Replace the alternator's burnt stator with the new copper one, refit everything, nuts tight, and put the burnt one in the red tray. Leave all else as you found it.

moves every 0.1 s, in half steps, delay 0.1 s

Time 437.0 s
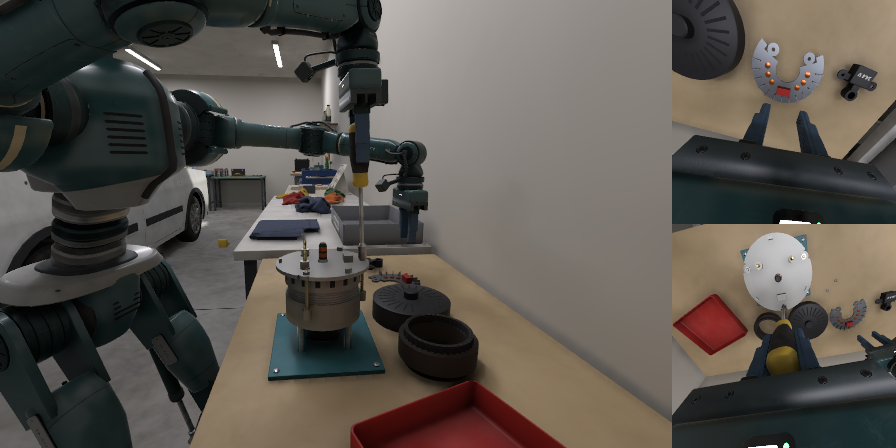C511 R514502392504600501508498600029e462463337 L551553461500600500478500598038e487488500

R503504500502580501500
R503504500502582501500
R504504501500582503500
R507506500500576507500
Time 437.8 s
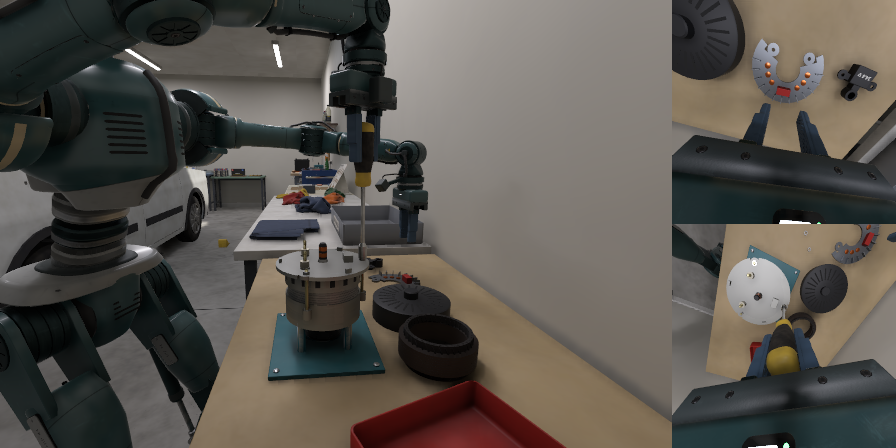C511 R515502393501600500574499568029e462461340 L551553461500600500478500598038e487488500

R484498518486500489500
R471492535473500482500
R477494528480500487500
R492502511
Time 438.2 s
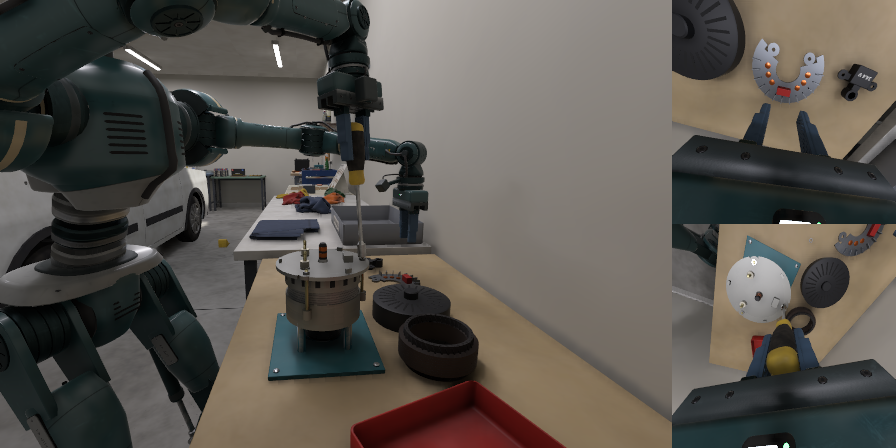C511 R511502398510599487574501567029e462457344 L551553461500600500478500598038e487488500

R501508498
R501508498
hold
hold
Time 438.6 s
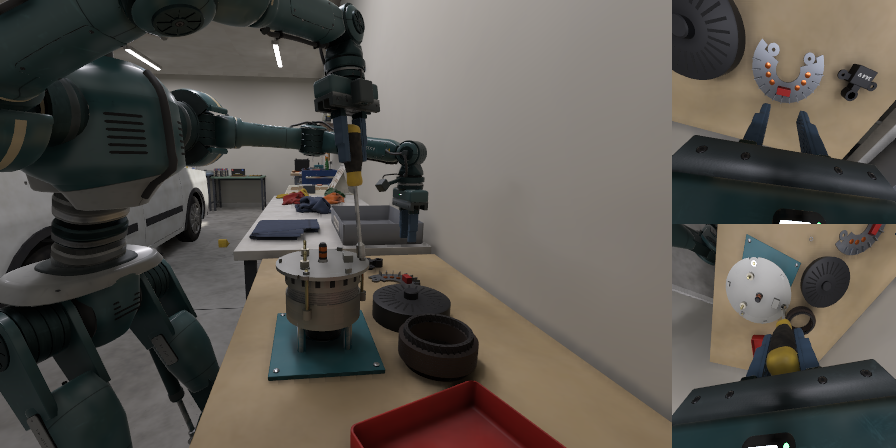C511 R511503398510599487574501567029e462458343 L551553461500600500478500598038e487487500

hold
R500502500
R500500500
R499500502
R498500503
R496502502
hold
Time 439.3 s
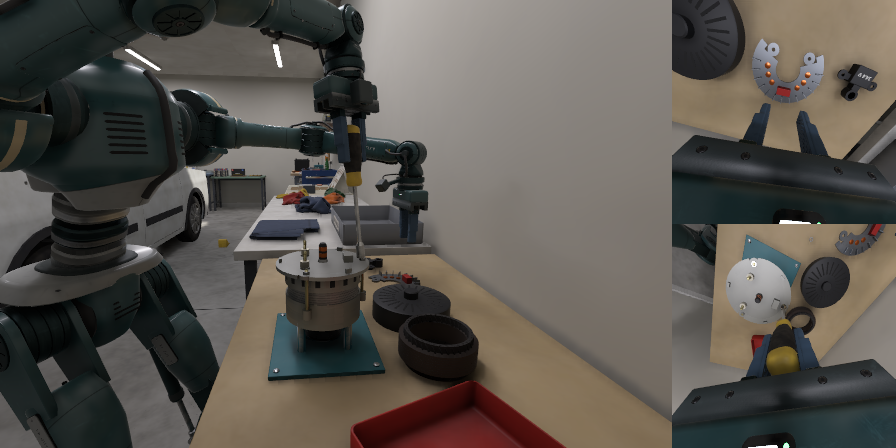C511 R511503398511599487574501567029e462458343 L551553461500600500478500598038e487488500

hold
hold
hold
R502502497502504501500
R508502493502510501500
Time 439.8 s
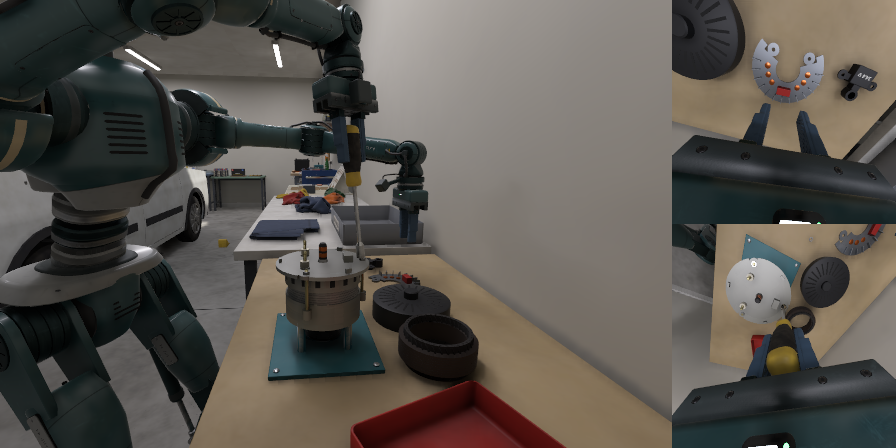C511 R511503398511599488574500567029e462458343 L551553461500600500478500598038e487488500

R514500485506508505500
R517500480510510507500
R517500480511534506500
R515502484509564504500
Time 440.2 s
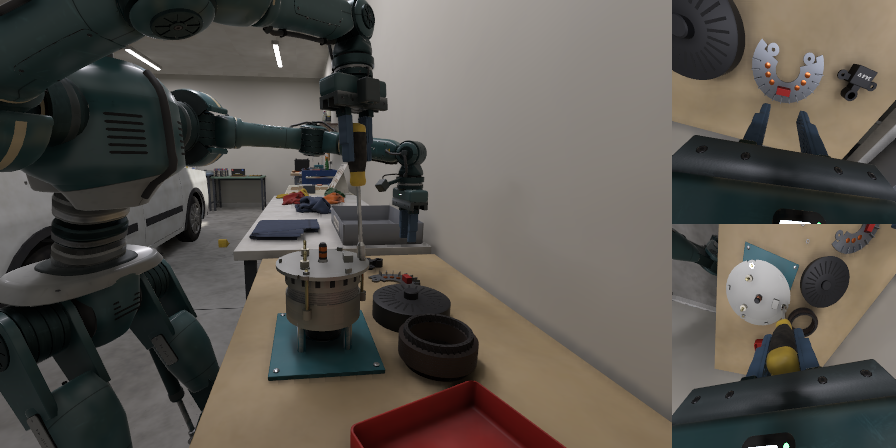C511 R514502395504600494583500556029e462459342 L551553461500600500478500598038e487488500

R509502492507578500500
R504504495504582498500
R501504498501582496500
R504504498500580497500e494488501
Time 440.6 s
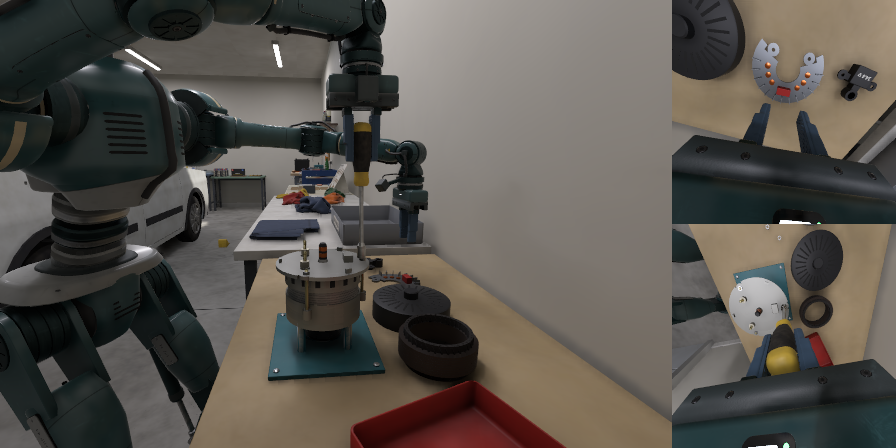C511 R515502394502600496600498493029e462459342 L551553461500600500478500598038e487488500

R505506496503582500500
R508506493506576502500
R506506495504548501500
R504506498500518500500
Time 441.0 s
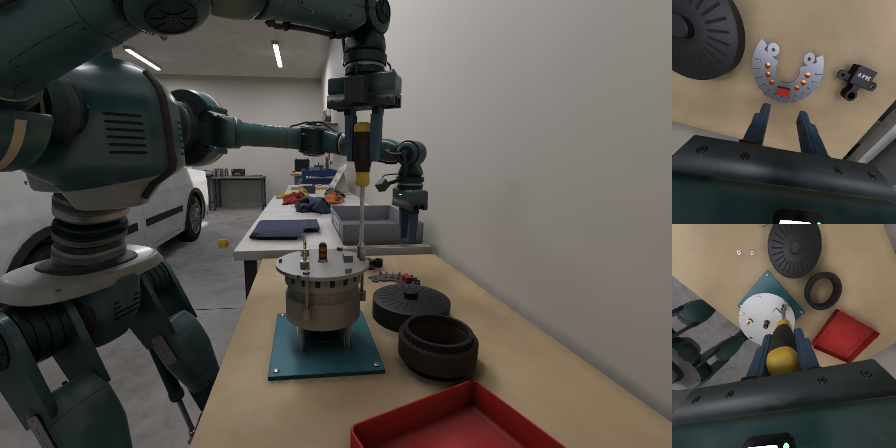C511 R515502393500600499588500452029e461458342 L551553461500600500478500598038e487488500

hold
hold
R501490498
R501476498501496498500
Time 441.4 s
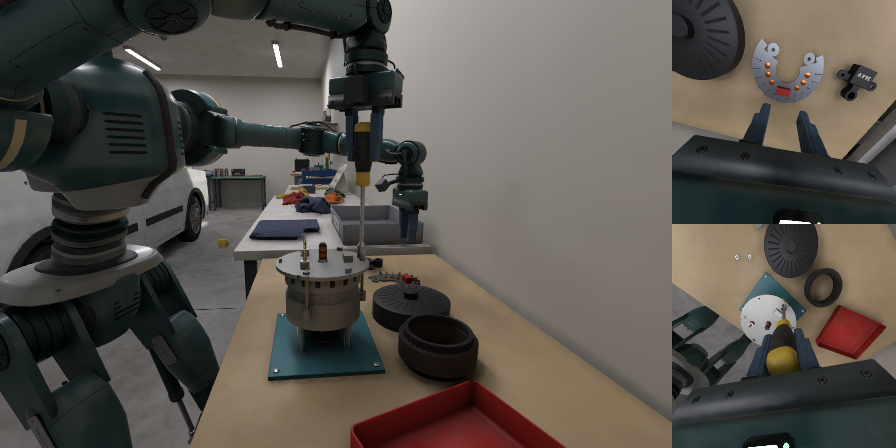C511 R515501393500600498587499451029e461458342 L551553461500600500478500598038e487488500

R502470501501478498500
R500478500500456497500
R500478500501432496500
R503472500502414494500
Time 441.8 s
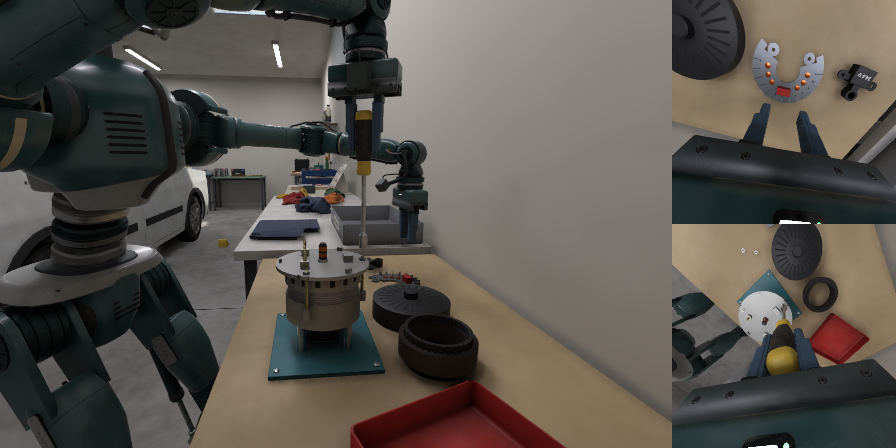C511 R516496393502600500599498488029e461456342 L551553461500600500478500598038e487488500

R502470501500404493500
R500472500499400492500
R494476498498398493500
R490484497496400492500
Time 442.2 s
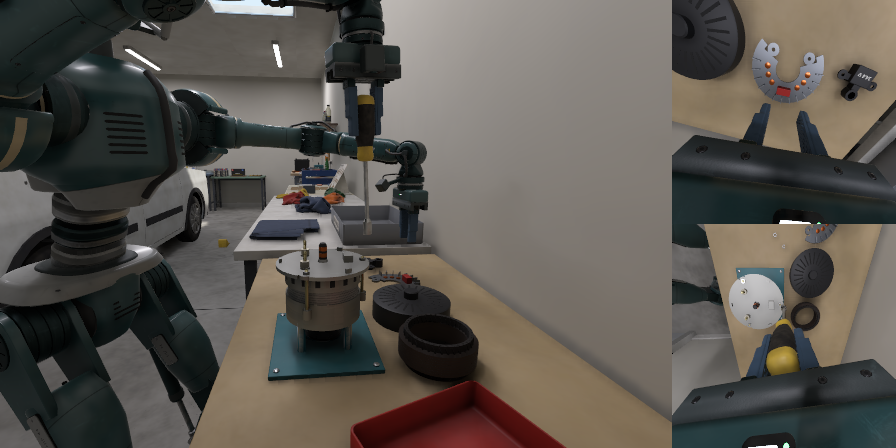C511 R515491393506600502586494550029e460455340 L551553461500600500478500598038e487487500

R488502499496400492500
R491516498494400491500
R496524499494400491500
R498526499493400490500e498514479
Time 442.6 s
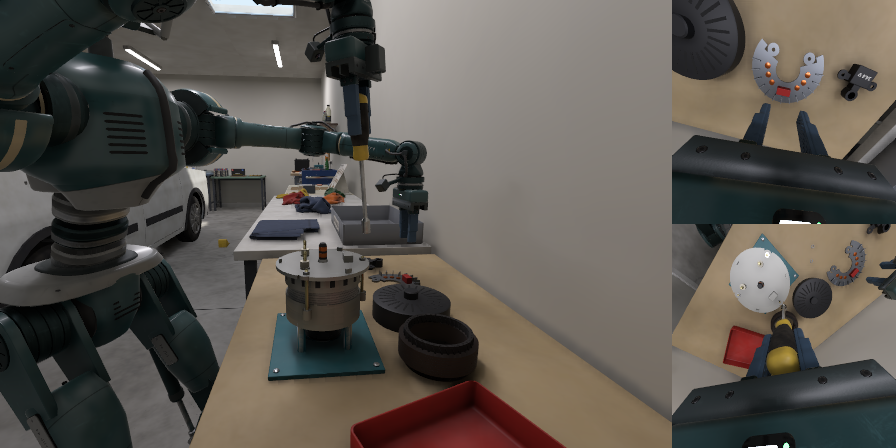C511 R514494393511599505519493598029e460458335 L551553461500600500478500598038e487488500

R500528500491404488500
R500526500492414491500
R500520500493432492500
R502512501495452494500
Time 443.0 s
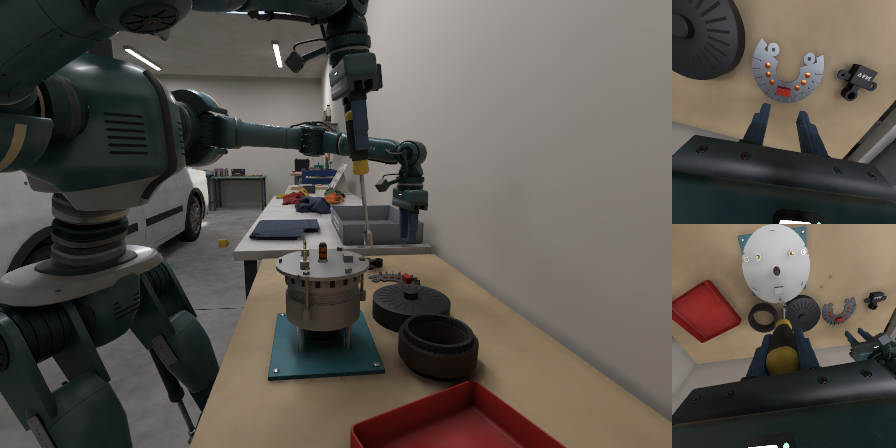C511 R514499393514599506463499593029e460462332 L551553461500600500478500598038e487488500

R500506500497476498500
R500502500498492499500
hold
hold
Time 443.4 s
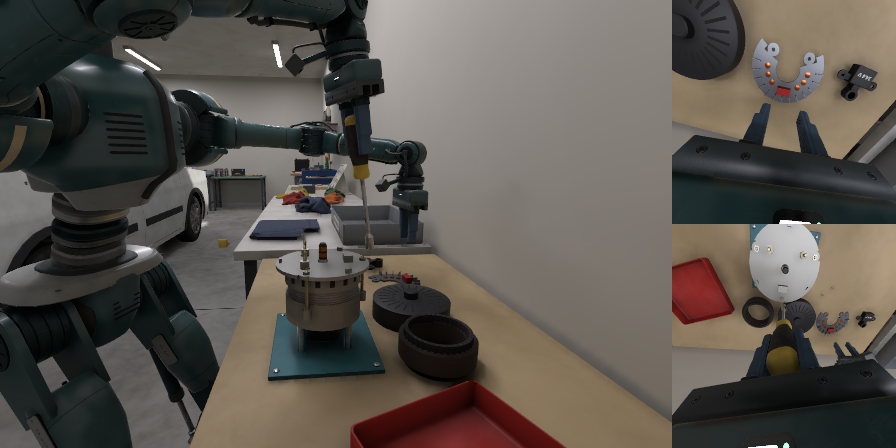C511 R514499393515599506456501590029e460462331 L551553461500600500478500598038e487488500

R484506491
R470512483
R478512486
R494510495502500501500
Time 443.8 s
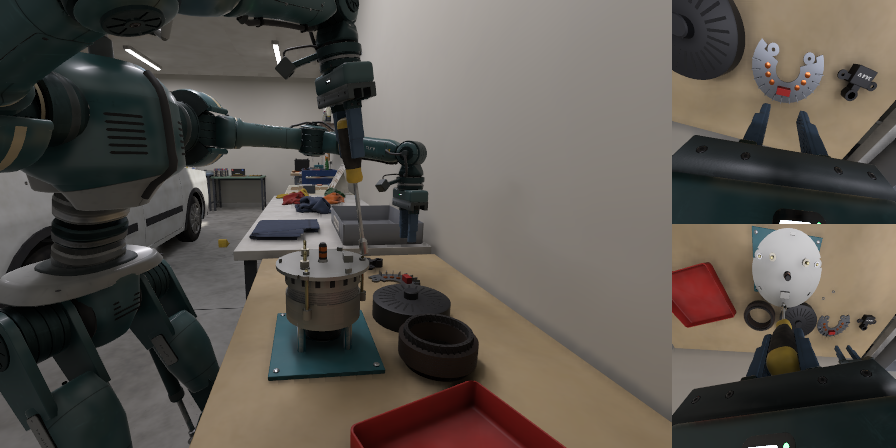C511 R510501390515599506456501590029e458464327 L551553461500600500478500598038e487488500

R500510500
R500508500
hold
hold
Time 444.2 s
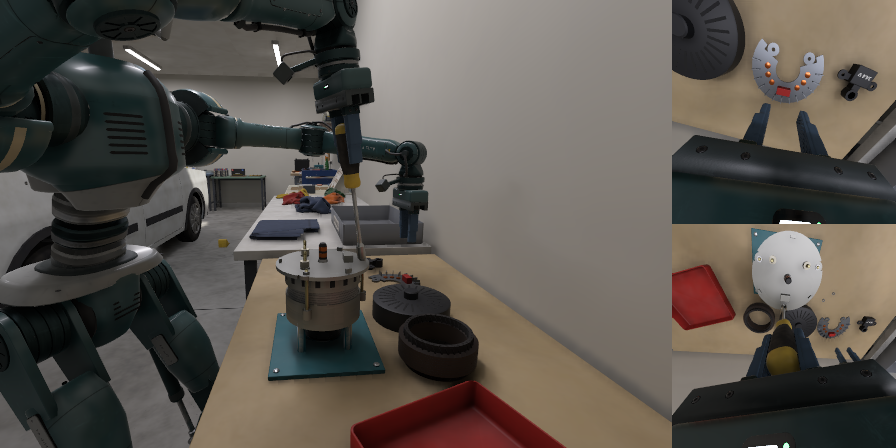C511 R510503390514599507456500590029e459465326 L551553461500600500478500598038e487488500

hold
R500502500
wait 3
R500500500
R498500499
R495502496
hold
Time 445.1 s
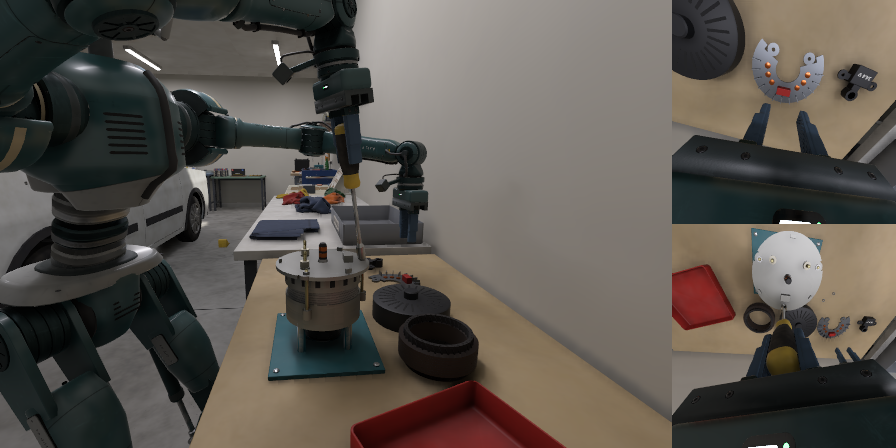C511 R510503390515599507456500590029e458465325 L551553461500600500478500598038e487488500

hold
hold
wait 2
R503502502499506502500
R511500506499512504500
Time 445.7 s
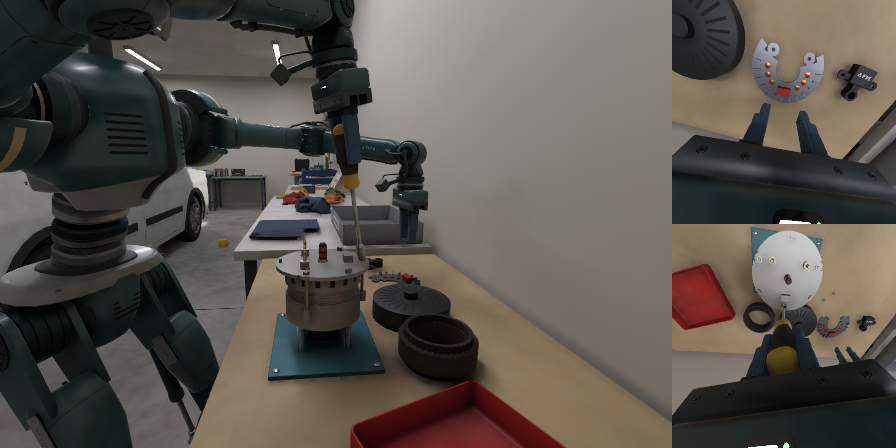C511 R510503390515599507459500591029e458465325 L551553461500600500478500598038e487488500

R518500509497508508500
R524500511494508511500
R523500510496534512500
R517500508499564512500
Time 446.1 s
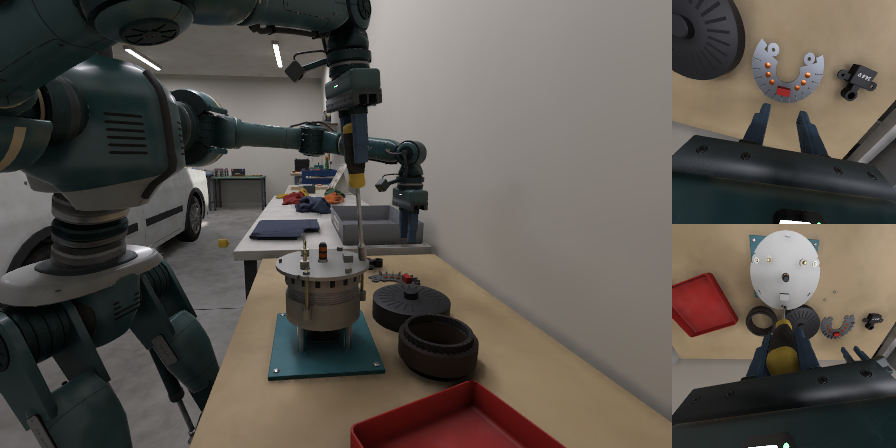C511 R513503392507600503471499596029e461464334 L551553461500600500478500598038e487488500

R510500503502578507500
R504500501503580502500
R503502500503580500500
R502502501502580501500
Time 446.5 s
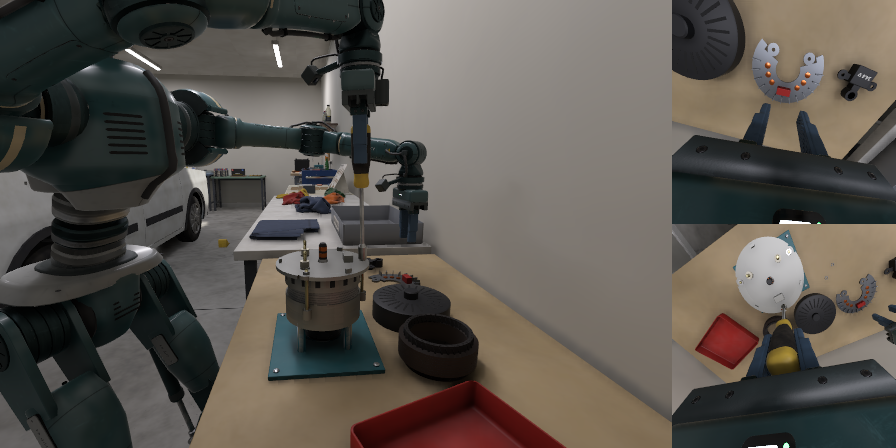C511 R515503392504600501536497593029e462463337 L551553461500600500478500598038e487488500

R504502501500580503500
R508504503501576506500
R507504500499550504500
hold
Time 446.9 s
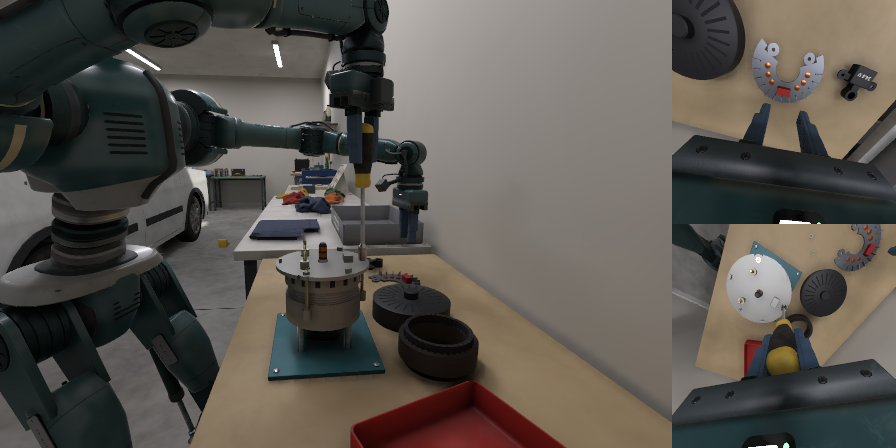C511 R515503393501600500572499569029e462462340 L551553461500600500478500598038e487488500

hold
hold
R502504501499540502500
R503504502498580503500
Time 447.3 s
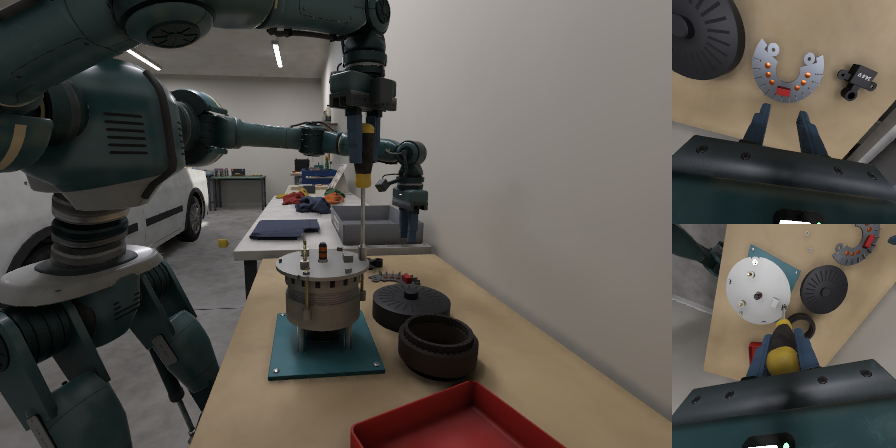C511 R516503393501600500580499561029e462462340 L551553461500600500478500598038e487488500

R502504501499594504500
R501504498500596503500
R501504498502598501500
R500504500499600502500
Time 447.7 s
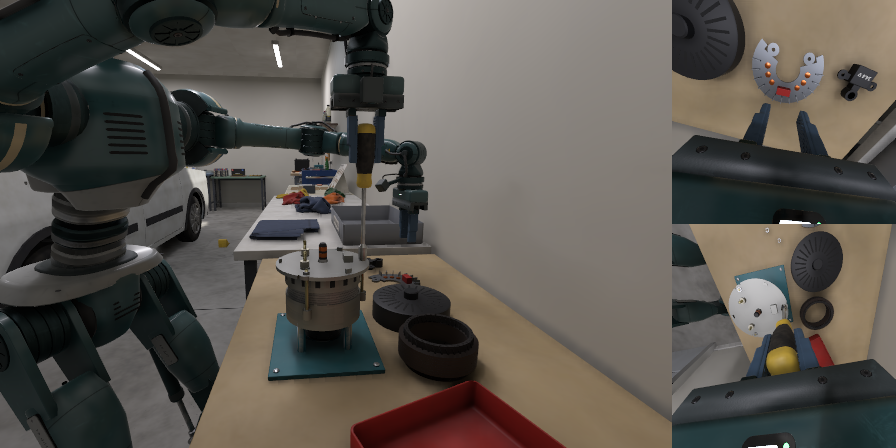C511 R516503393500600500600500496029e462460341 L551553461500600500478500598038e487488500

R500504500499598502500e498488503
R500504500500598500500
R500504497502600501500
R501504498502596501500
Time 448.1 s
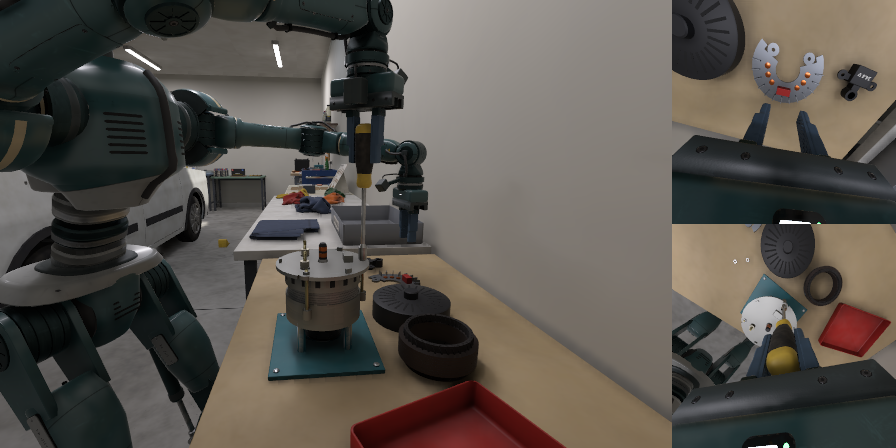C511 R516503393500600500573500432029e461458341 L551553461500600500478500598038e487488500

R501504498500572503500
R500504500499550502500
R500504500500538500500
R500504500500536500500
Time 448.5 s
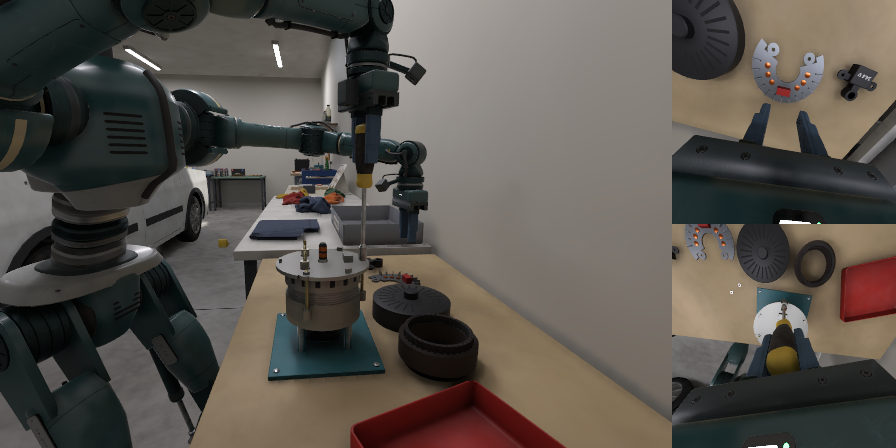C511 R516503393500600500537500407029e461457341 L551553461500600500478500598038e487488500

R501504498500536500500
R501504498500534500500
R501504498500522500500
R501504498500510500500
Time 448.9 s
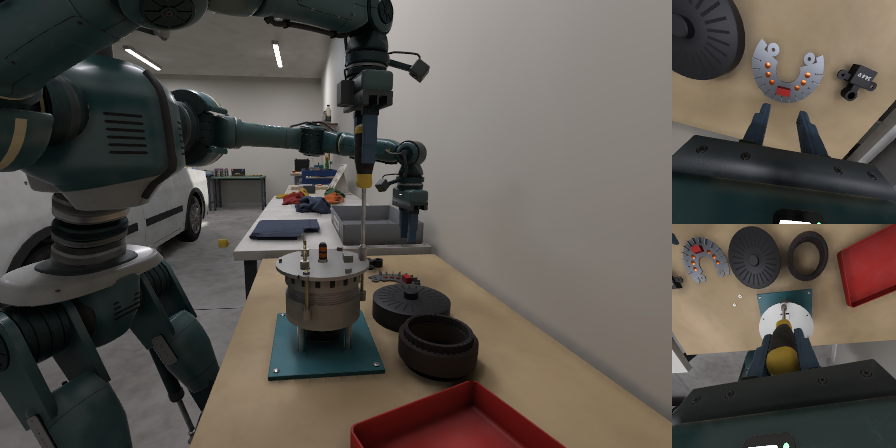C511 R516503393500600500522500402029e461457341 L551553461500600500478500598038e487488500

hold
hold
R500504500500524500500
R500504500500544500500
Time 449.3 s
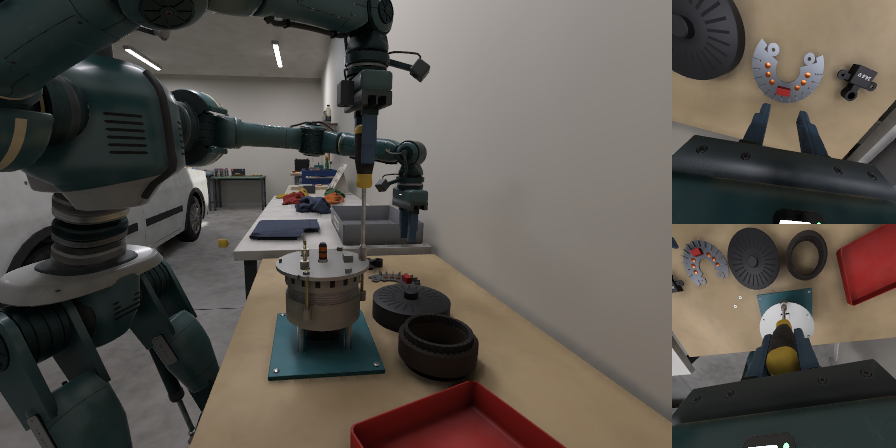C511 R516503393500600500511500401029e461457341 L551553461500600500478500598038e487488500

R503504500500550500500
R503504500502550501500
R501504498500550500500
R500504500500548500500
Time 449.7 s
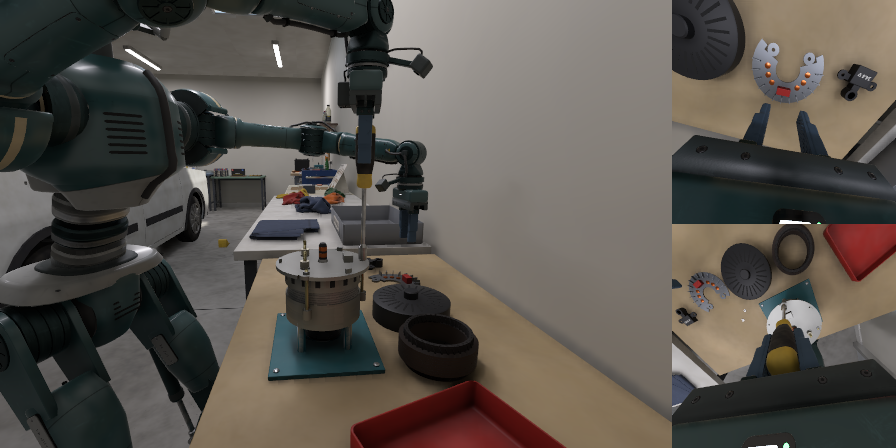C511 R516503393500600500481500402029e460456341 L551553461500600500478500598038e487488500

R501504498500538500500
R503504500500526500500
R503504500500518500500
R501504498500516500500
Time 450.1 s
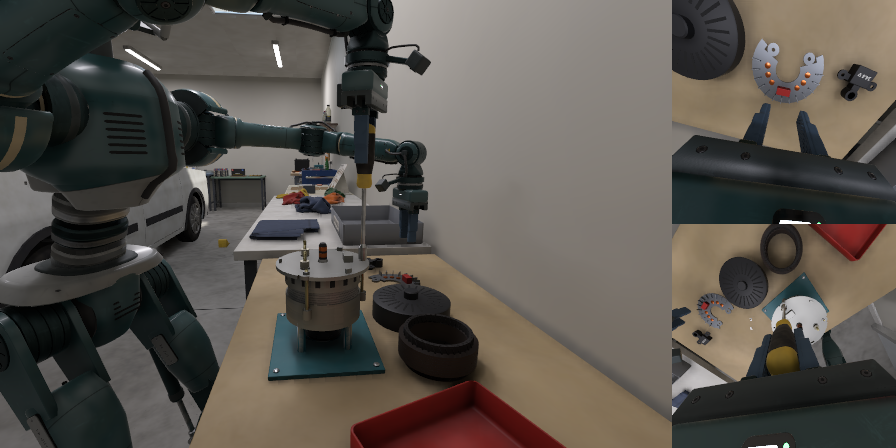C511 R516503393499600500463500407029e460455342 L551553461500600500478500598038e487488500

R501504498500514500500
R501504498500510500500
R500504500500508500500
R500504500500508500500
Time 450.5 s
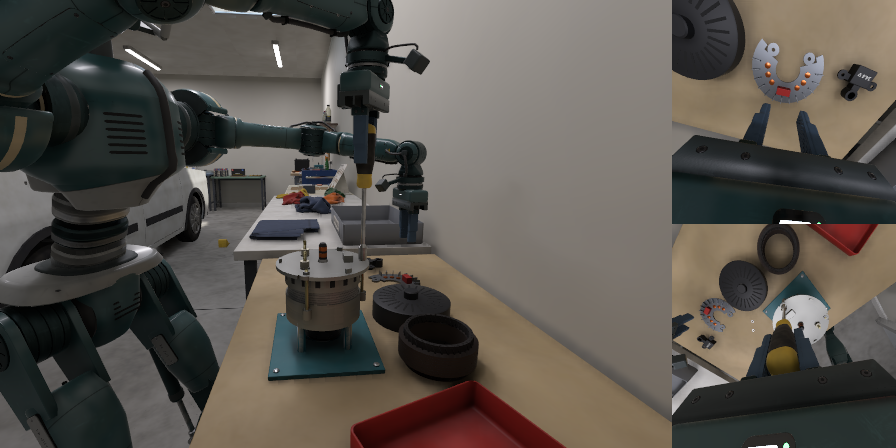C511 R516503393499600501459500409029e460455341 L551553461500600500478500598038e487488500

R501504498500508500500
R501504498500508500500
R501504498500508500500
R500504500500508500500
